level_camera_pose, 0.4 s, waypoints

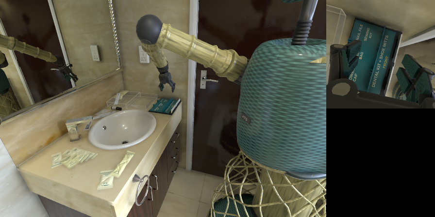R 17 480 1307, 15 91 39, 93 0 -36, 84. Base. Camera 634, -2 45 89, 100 4 0
R504620577515591539593500464084 B500500500

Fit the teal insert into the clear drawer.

R505644577515591539593500464031
